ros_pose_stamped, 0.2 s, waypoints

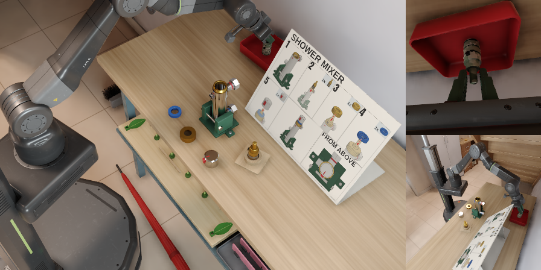R 782 -349 77, 52 -20 -83, 36 93 0, 20. Camera -406 -968 1368, 47 35 -81, 60 -80 0
pose: {position: {x: 0.7819, y: -0.3488, z: 0.0775}, orientation: {x: 0.174, y: 0.941, z: -0.052, w: 0.287}}
gripper: {position: 0.0199}

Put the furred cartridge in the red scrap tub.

pose: {position: {x: 0.7822, y: -0.3484, z: 0.0773}, orientation: {x: 0.178, y: 0.940, z: -0.055, w: 0.286}}
